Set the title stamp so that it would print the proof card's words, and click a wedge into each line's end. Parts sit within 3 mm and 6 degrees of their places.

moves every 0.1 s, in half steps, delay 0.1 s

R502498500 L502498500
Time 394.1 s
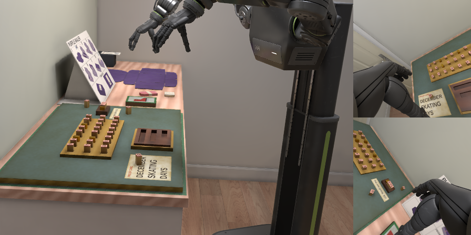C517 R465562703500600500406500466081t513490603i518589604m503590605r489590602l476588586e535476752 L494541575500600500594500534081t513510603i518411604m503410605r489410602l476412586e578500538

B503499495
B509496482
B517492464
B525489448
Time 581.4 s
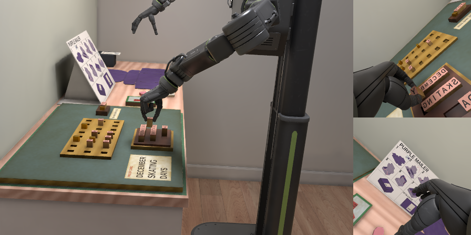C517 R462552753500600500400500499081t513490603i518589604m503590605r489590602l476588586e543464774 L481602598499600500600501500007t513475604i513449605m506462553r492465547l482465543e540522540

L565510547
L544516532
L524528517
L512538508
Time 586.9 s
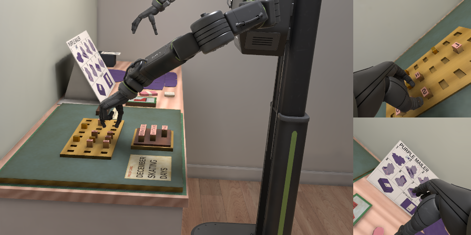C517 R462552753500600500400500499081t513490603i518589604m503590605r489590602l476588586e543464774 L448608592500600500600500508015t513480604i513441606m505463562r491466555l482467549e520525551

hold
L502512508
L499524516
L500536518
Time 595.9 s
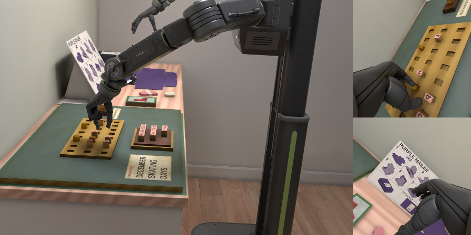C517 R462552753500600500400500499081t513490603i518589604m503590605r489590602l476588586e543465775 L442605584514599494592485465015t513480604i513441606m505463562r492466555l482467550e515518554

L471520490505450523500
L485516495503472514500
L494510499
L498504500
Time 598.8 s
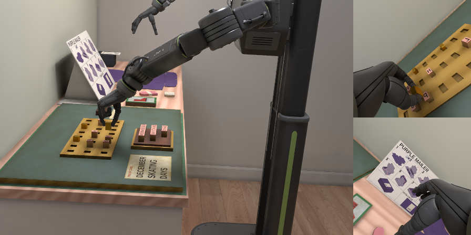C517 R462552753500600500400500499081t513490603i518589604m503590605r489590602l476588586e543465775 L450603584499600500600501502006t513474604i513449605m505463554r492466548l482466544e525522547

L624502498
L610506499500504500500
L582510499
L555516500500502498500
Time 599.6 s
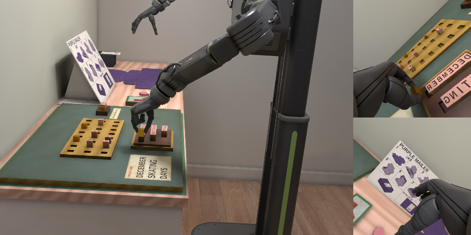C517 R462552753500600500400500499081t513490603i518589604m503590605r489590602l476588586e543465775 L473608583500600500600500500006t513474604i513449605m505462553r491465548l482466543e543522540

L502520500
hold
hold
L502500502
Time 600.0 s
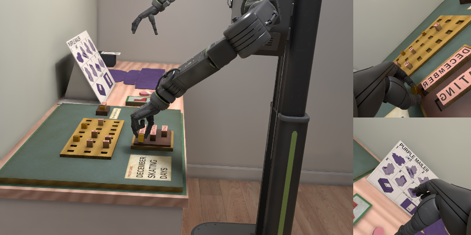C517 R462552753500600500400500499081t513490603i518589604m503590605r489590602l476588586e543465775 L473612583500600500600500500006t513474604i513449605m505462553r491465548l482466543e542524540

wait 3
L503500505500498500500
L502500510498496500500
L503500514496494501500
L501500516496492501500
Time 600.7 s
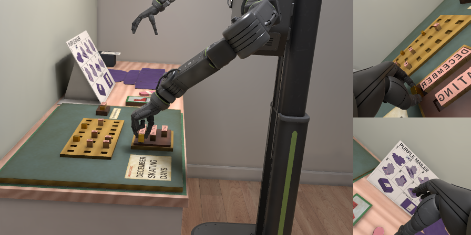C517 R462552753500600500400500499081t513490603i518589604m503590605r489590602l476588586e543465775 L473612584500600500600500501006t513474604i513449605m505462553r491465548l482466543e541525541

hold
L500502508
L499506504t502489497r500499499l500499499e487500505
L498510502
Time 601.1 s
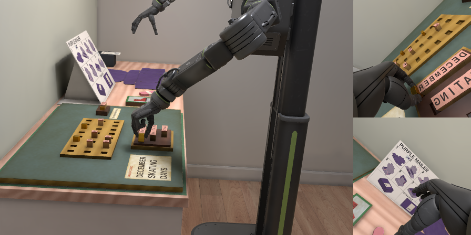C517 R462552753500600500400500499081t513490603i518589604m503590605r489590602l476588586e543465775 L473612586500600498600500504006t513474604i513449605m505462553r491465547l482466543e539526541

L498510500
L500510500
L502510502
L502510502500500498500
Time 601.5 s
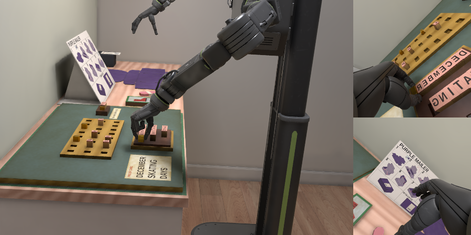C517 R462552753500600500400500499081t513490603i518589604m503590605r489590602l476588586e543465775 L473614586500600498600500504006t513475604i513449605m505462553r491465547l482465542e538526542

hold
L502504500
hold
L502500500
hold
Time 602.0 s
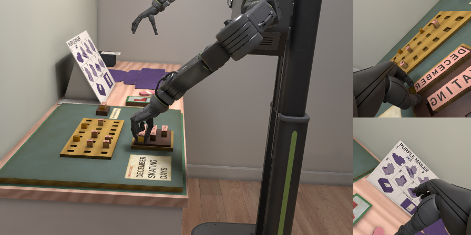C517 R462552753500600500400500499081t513490603i518589604m503590605r489590602l476588586e543465775 L473615586501600498600500504006t513474604i513449605m505462553r491465547l482465542e537526542

hold
Lt501494499i501505499
Lt500499500i500500501
Lt500501500i500499500
Lt500501500i500498500
Lt500501499
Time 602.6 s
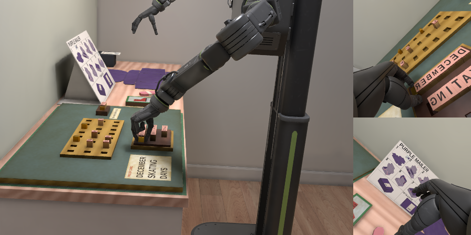C517 R462552753500600500400500499081t513490603i518589604m503590605r489590602l476588586e543465775 L473615586501600498600500504009t513476605i513448605m505462552r491465547l482465542e537526542

Lt500501500i500498500
hold
hold
Li499498500
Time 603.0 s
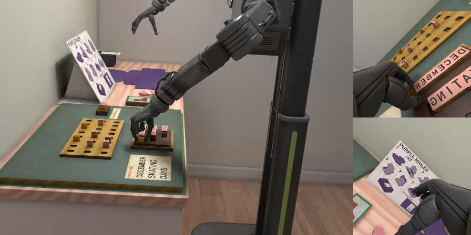C517 R462552753500600500400500499081t513490603i518589604m503590605r489590602l476588586e543465775 L473615586501600498600500504010t513477605i514447605m505462552r491465547l482465542e537526542

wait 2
Lt501501500i500499500
Li501500500
L502498500
L502492500
L502482500i500501500
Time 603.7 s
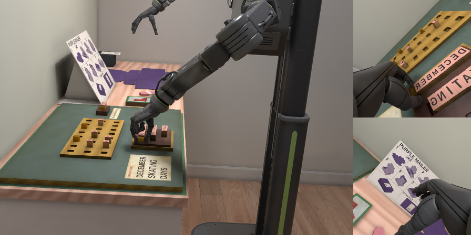C517 R462552753500600500400500499081t513490603i518589604m503590605r489590602l476588586e543465775 L473615586501600498600499504011t514477604i514445605m505462552r491465547l482465542e537526542

L498472500t500503500i500498500m500501502r500500501l500500501
L494462499t499503500i499497500m500500505r500501505l500502504
L477458499t499502500i499496500m500500506r500501504l500501503
L450458496500502500500m500500505l501501505
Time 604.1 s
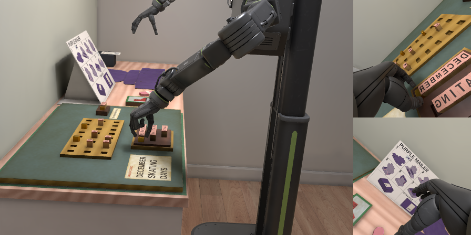C517 R462552753500600500400500499081t513490603i518589604m503590605r489590602l476588586e543465775 L472611586501600498600500504014t513480605i513443605m505463556r492465550l482466545e538525542

L419466493m500499503r500502503
L392474490502504502500m500500502l501501503e436488526
L375482490m500500502r500501502l500501502
L366488488502504502500r500500501l500500501
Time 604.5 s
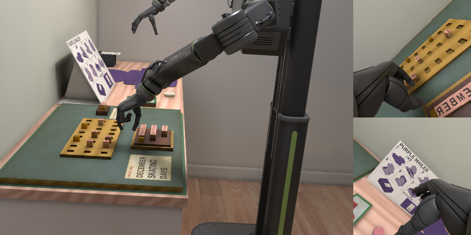C517 R462552753500600500400500499081t513490603i518589604m503590605r489590602l476588586e543465775 L460606585501600499600499503016t513480605i513441605m505463560r492467553l482467549e534523543

L363492489r500499501l500500501
L363494489500502502500m500500501
L369498489501502504500r500499501
L381502491501502504500e419508571
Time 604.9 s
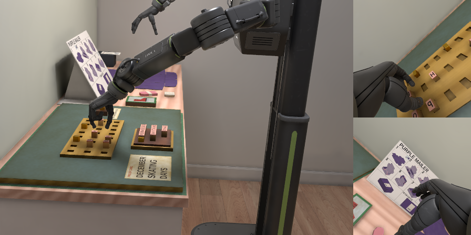C517 R462552753500600500400500499081t513490603i518589604m503590605r489590602l476588586e543465775 L439605583501600500600499502016t513480605i513441605m505463561r492467554l482467550e520523551

L404510492m500501501r500500501e429510568
L433516494
L462518496
hold
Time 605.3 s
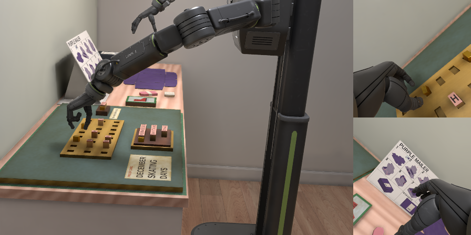C517 R462552753500600500400500499081t513490603i518589604m503590605r489590602l476588586e543465775 L424607582500600500600500501015t513480605i513441605m506464562r492467555l482467550e509524561

hold
L500502500
hold
L502500500500502500500
hold
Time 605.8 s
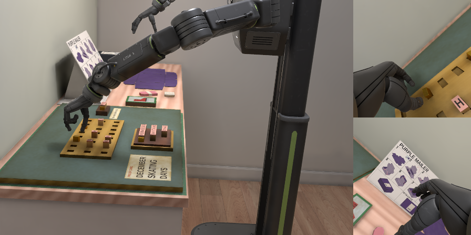C517 R462552753500600500400500499081t513490603i518589604m503590605r489590602l476588586e543465775 L422608582500600500600500501015t513480605i513441605m506464562r492467555l482467550e507525563

hold
hold
hold
L502514510500518500500
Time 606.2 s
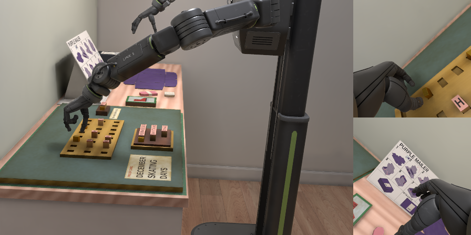C517 R462552753500600500400500499081t513490603i518589604m503590605r489590602l476588586e543465775 L422609582500600500600500500015t513480605i513441605m506464562r492467555l482467550e507525563

L501530516500534500500
L502540518500536500500
L501540512t500497500i500501500
L502530508t500495500i500503500
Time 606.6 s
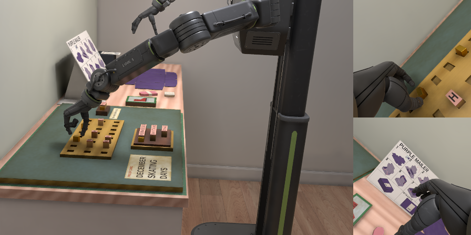C517 R462552753500600500400500499081t513490603i518589604m503590605r489590602l476588586e543465775 L422613584500600500599500486015t513480605i513441605m506464562r492467555l482467550e506528565

L503522503t500495500
Lt500495500i500503500
Lt500496500i500503500
Lt500501500i500503501
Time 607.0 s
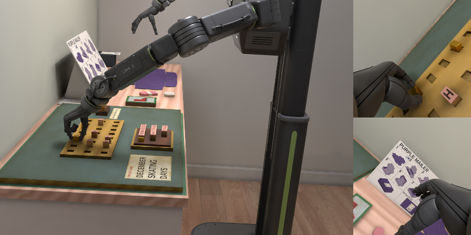C517 R462552753500600500400500499081t513490603i518589604m503590605r489590602l476588586e543465775 L422617584500600500598500483009t513475605i513444605m506464562r492467555l482467550e506531567

Li500504501
L502496500i500505500
L502492500i501507500
L504478499t500495499i501505498
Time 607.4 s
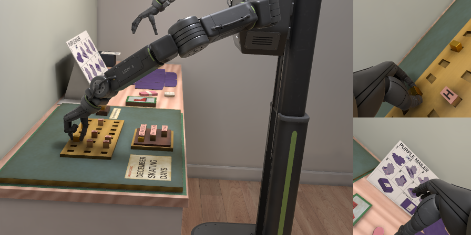C517 R462552753500600500400500499081t513490603i518589604m503590605r489590602l476588586e543465775 L422617584500600500599500483008t513477605i513448606m506464562r492467555l482467550e506531567

L506464501t500490498i501508497m500500498r500499499l500500499
L510444500t501485496i502512495m500500497r500500497l501500498
L519432502500498500500e516448468
L542438503500496500500m500500497r500500498l501500498
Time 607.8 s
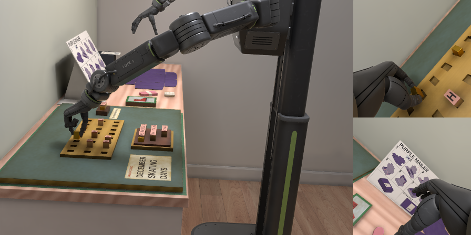C517 R462552753500600500400500499081t513490603i518589604m503590605r489590602l476588586e543465775 L423611584500600500599500483006t513475605i513450605m506464560r492466553l482467549e506528565

L568452504500494500500m500500497r500500498l501500498
L599470505500492500500r500500498
L620480507502490500500m500500497r500500498l500500498
L633488510502490500500
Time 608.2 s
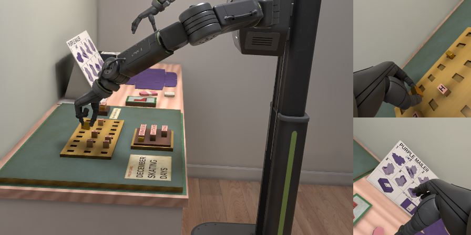C517 R462552753500600500400500499081t513490603i518589604m503590605r489590602l476588586e544465774 L433604585500600500599500486006t513475605i513449605m506464557r492467551l483467547e513521557

L637494510502490500500m500500497r500500498l500500498
L639496511500490500500
L639498509500488500500
L639500509500488500500m500499499r500499499l500499499e588498461
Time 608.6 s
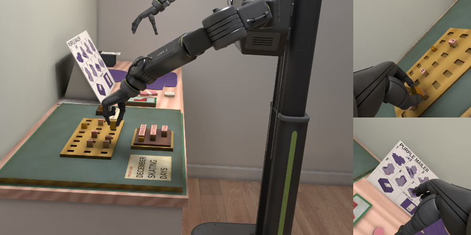C517 R462552753500600500400500499081t513490603i518589604m503590605r489590602l476588586e543465774 L453603586500600500600500492006t513475605i513449605m506464554r492467549l482467545e527521546

L637500510500488500500
L627502510502490500500
L612506507502492498500t502487496m500499499r499499499l500499499
L583512505502494498500
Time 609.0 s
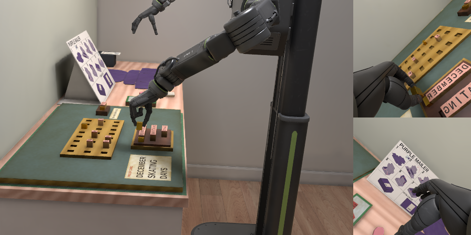C517 R462552753500600500400500499081t513490603i518589604m503590605r489590602l476588586e543465775 L473603587499600500600501498006t513475605i513449605m506463553r492466548l482466544e541521540

L554518505
L529528502
L515538501r500499499
L506540501
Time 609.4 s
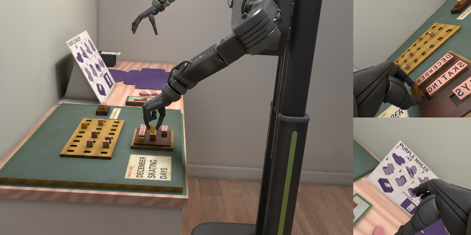C517 R462552753500600500400500499081t513490603i518589604m503590605r489590602l476588586e543465775 L482606588500600501600500500007t513475604i513449606m506462552r491465548l482465543e547522539

L504534501
L504522501
hold
hold
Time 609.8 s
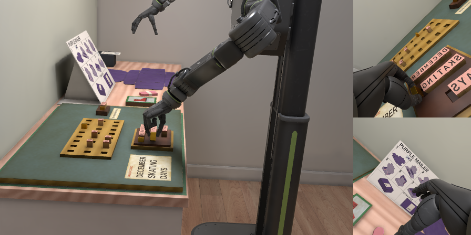C517 R462552753500600500400500499081t513490603i518589604m503590605r489590602l476588586e543465775 L482611588500600501600500500007t513475604i513449606m506462552r491464547l482465543e545524539

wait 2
L500498502
L502500508498502500500
L501500512
L501502512500504500500
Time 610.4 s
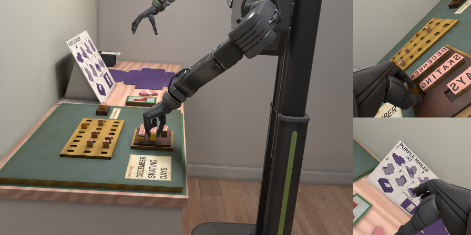C517 R462552753500600500400500499081t513490603i518589604m503590605r489590602l476588586e543465775 L482612588500600500600500500007t513475604i513449606m506462552r491464547l482465543e544524540

hold
L498504502
L498508500
L498510500
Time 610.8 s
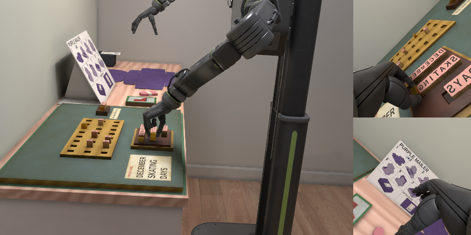C517 R462552753500600500400500499081t513490603i518589604m503590605r489590602l476588586e543465775 L482612590500600500600500498007t513475604i513449606m506462552r491464547l482465543e543525540

L500512500
L500510502
L500510502500500498500
hold
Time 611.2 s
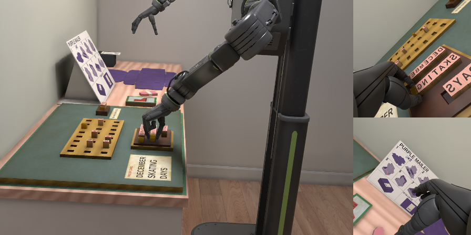C517 R462552753500600500400500499081t513490603i518589604m503590605r489590602l476588586e543465775 L482614590500600501600500498007t513475604i513449605m506462552r491464547l482465543e542525540

L502504500
hold
hold
Lt501493498i501507498
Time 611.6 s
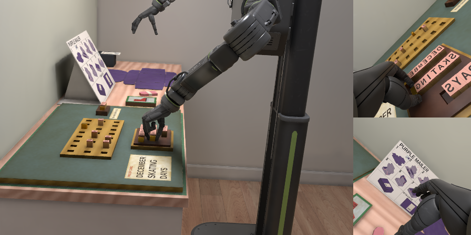C517 R462552753500600500400500499081t513490603i518589604m503590605r489590602l476588586e543465775 L482615590501600500600499498007t513475604i513449605m506462552r491464547l482465543e542526541

Lt500499500i500501500
Lt500501500i500499500
Lt500501500i500498500
Lt500501500i499497500
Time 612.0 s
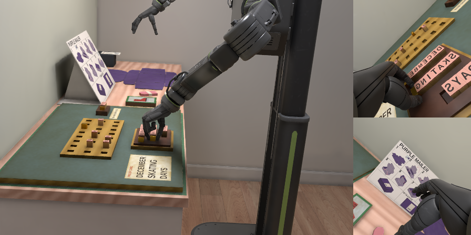C517 R462552753500600500400500499081t513490603i518589604m503590605r489590602l476588586e543465775 L482615590501600500600499498009t513477605i513449606m506462552r491464547l482465543e542526541

Lt500502500i499497500
Li499496500
Li500496500
Lt500499500
